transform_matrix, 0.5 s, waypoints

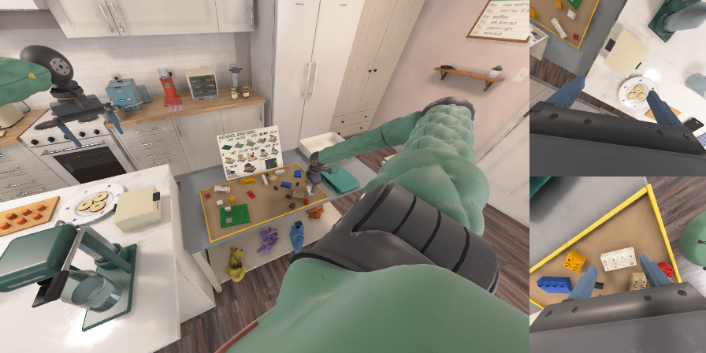R 459 -798 56, 0 0 -100, -78 63 0, 75. L 899 -35 534, 0 0 -100, 0 100 0, 110. Camera 122 -65 850, 52 -51 -69, -70 -71 0
right matrix: -0.627 -0.779 0.000 0.459 -0.779 0.627 -0.002 -0.798 0.002 -0.001 -1.000 0.056; gripper: 0.075
left matrix: -1.000 -0.001 -0.001 0.899 -0.001 1.000 0.002 -0.035 0.001 0.002 -1.000 0.534; gripper: 0.110

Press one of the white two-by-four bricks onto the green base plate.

right matrix: -0.622 -0.783 0.000 0.459 -0.783 0.622 -0.004 -0.796 0.004 -0.003 -1.000 0.028
left matrix: -1.000 -0.001 -0.001 0.899 -0.001 1.000 0.001 -0.036 0.001 0.001 -1.000 0.533
